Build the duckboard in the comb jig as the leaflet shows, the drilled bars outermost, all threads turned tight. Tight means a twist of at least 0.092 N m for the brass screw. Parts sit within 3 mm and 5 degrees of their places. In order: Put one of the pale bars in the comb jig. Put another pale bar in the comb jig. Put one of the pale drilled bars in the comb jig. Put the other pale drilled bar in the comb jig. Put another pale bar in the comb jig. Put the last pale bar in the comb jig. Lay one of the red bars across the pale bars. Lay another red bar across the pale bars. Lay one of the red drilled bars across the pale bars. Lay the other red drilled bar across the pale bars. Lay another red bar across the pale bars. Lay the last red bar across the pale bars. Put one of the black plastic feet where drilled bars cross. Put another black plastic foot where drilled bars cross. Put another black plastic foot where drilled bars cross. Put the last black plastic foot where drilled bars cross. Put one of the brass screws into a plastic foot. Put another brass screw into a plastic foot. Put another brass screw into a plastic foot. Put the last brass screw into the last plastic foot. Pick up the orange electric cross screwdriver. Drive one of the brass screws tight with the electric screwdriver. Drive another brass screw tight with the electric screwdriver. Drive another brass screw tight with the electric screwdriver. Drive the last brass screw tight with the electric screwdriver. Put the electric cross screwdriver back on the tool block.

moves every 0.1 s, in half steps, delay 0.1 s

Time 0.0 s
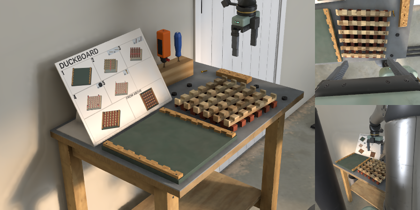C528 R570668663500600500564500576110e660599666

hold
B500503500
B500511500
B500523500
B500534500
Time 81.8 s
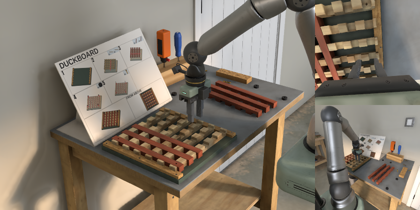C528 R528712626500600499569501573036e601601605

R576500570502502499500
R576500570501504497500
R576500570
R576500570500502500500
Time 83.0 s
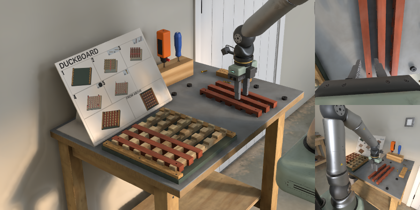C528 R569713664500600500572500569036e617597613

hold
hold
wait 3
R487502512
R475504523e457508505
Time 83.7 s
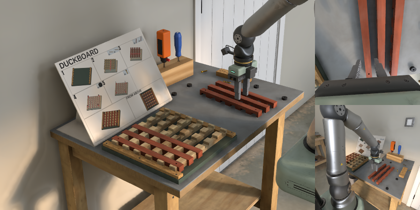C528 R569713664500600500572500569036e616597614

R462510539e435516511
R456516546
R469532534
R486540514
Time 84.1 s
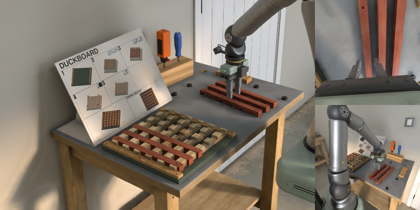C528 R561717672500600500572500569036e602601617

R495534504
R499524503
R500512500500500500500
hold
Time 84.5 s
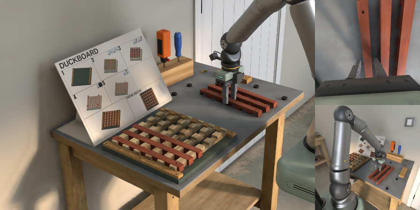C528 R560723673500600500572500569036e598603619

hold
R502498499500500500464
hold
R500500500
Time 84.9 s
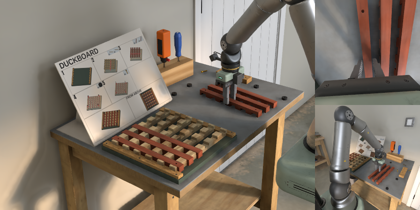C528 R560723673500600500572500569021e598603619

hold
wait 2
R500478500
R497454497
R484436483
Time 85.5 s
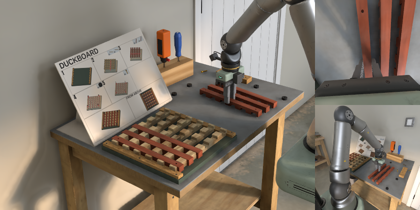C528 R560720673500600500572500569021e601602618

R469434465500498500500
R451458444500496500500
R436488429499494498500
R428502419499494498500
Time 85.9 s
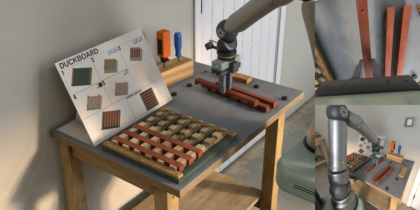C528 R551709664500600500571500570021e605600612

R430504418498494501500
R430504418499494503500
R428502419500494500500
R430502418500494500500
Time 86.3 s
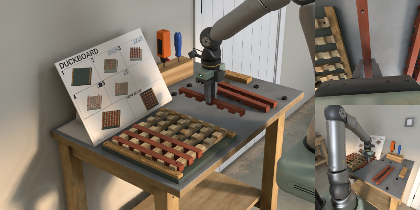C528 R535710646500600500568500574021e600601608

R434502423498494501500e466514471
R448502441498496501500
R464502459500496500500
R483500479
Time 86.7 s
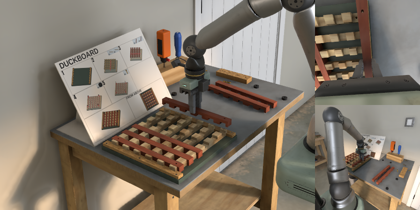C528 R522710630501600499564500576021e593604603

hold
hold
hold
hold
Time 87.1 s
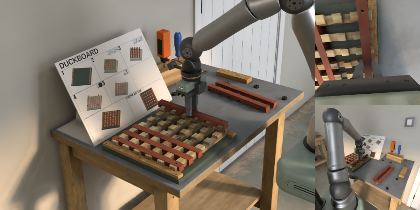C528 R521710629501600499564500577021e593604603

hold
hold
R501500502
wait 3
R500512500
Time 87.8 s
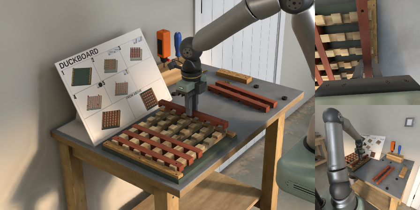C528 R521710630501600499564500577021e593604603

R500522500
R498524501
R500522500
R500522500
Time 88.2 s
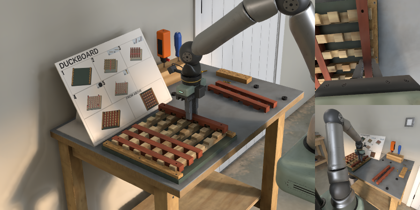C528 R521715630501600499564500577021e590605603

R499520498
R499518498
R500516500
R500510500
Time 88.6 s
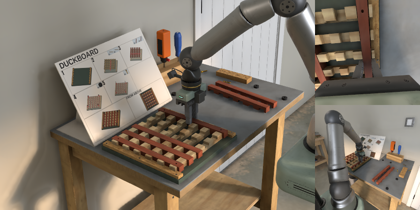C528 R521719630501600500564500577021e588607603

hold
hold
R500500500
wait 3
R500500500500500500512
R500502500
hold
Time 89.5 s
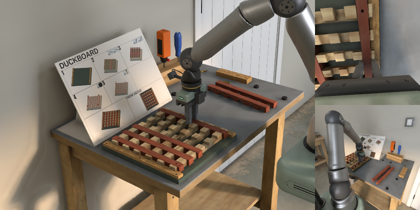C528 R521720630501600500564500577033e588607603

hold
hold
hold
R500490500
R500472500
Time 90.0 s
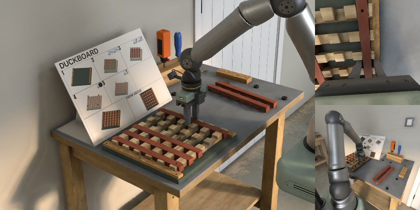C528 R521719630501600500564500577033e588606603

R513460510500500500503
R541464531500502500500
R565476549500504500500
R577490557500506500500
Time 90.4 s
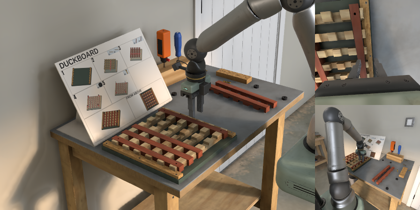C528 R531711637500600500566500575036e597602605

R583498561
R584500563500504500500
R583500561500506500500
R583500561
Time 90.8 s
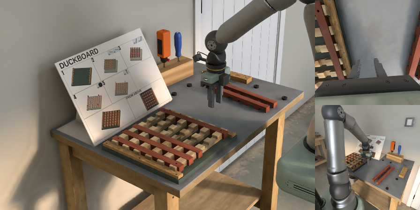C528 R548711649500600499568501573036e609599610

R584500563502504499500
R584500563502506499500
R583500561499506498500
R581502560499506498500
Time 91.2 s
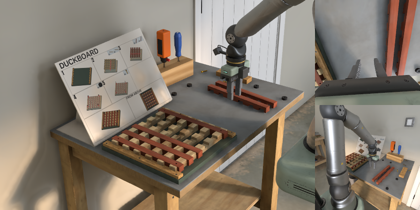C528 R566711663500600499571501571036e617597613

R571508553
R549518536502502499500
R525522518
R509514507
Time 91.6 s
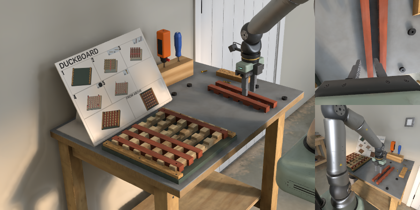C528 R578715671500600500572500569036e617597615

hold
hold
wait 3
R497500499
hold
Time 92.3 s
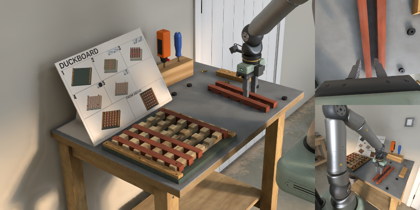C528 R578715671500600500572500569036e617597615

hold
hold
R489500511
R478504524
